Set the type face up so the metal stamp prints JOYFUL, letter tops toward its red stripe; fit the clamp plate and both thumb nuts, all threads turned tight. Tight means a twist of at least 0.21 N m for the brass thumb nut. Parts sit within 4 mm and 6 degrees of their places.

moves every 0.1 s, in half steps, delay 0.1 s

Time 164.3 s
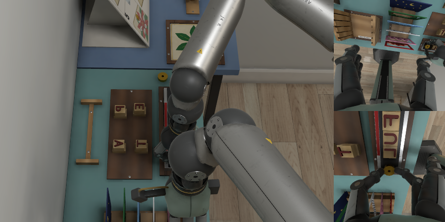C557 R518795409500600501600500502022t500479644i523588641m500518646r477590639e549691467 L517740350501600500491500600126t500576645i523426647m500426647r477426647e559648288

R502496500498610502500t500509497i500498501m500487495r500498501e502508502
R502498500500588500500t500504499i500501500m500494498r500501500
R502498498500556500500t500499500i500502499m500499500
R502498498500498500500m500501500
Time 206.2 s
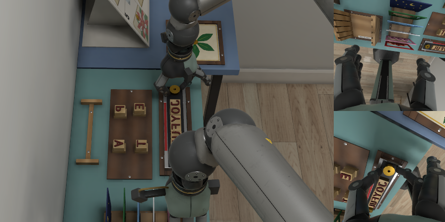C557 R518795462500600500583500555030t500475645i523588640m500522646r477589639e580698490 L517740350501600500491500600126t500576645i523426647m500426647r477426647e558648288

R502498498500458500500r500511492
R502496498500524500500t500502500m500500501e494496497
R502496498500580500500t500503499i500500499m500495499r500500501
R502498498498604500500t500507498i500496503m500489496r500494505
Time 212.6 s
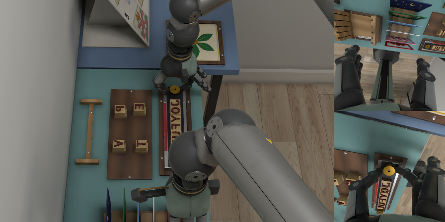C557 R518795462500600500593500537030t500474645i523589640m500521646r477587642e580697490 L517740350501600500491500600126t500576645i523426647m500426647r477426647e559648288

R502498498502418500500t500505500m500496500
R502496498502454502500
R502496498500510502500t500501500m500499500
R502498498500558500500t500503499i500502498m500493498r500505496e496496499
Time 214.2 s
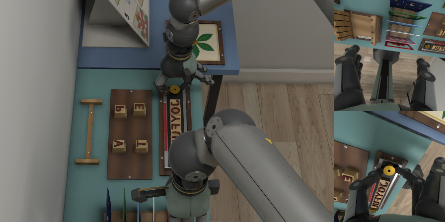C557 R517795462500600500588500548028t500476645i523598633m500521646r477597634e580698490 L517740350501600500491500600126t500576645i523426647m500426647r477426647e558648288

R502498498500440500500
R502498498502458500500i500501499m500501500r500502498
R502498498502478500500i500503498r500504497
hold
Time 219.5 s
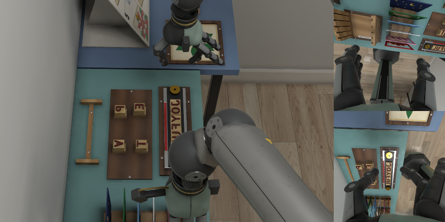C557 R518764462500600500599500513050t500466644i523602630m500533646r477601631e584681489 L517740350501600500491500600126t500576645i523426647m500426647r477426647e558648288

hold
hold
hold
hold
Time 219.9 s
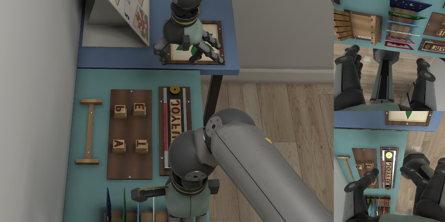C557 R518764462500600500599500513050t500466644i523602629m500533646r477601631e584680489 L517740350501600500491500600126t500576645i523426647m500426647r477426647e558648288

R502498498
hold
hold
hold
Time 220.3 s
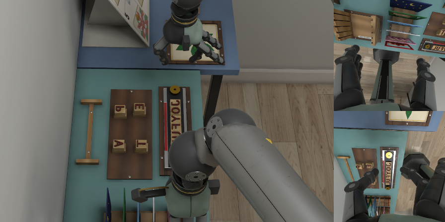C557 R518764462500600500599500513050t500466644i523602629m500533646r477601631e584680489 L517740350501600500491500600126t500576645i523426647m500426647r477426647e558648288

hold
hold
hold
hold
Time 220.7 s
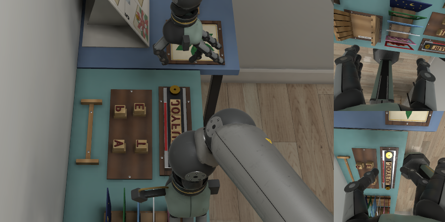C557 R518764462500600500599500513050t500466644i523602629m500533646r477601631e584680489 L517740350501600500491500600126t500576645i523426647m500426647r477426647e558648288

done
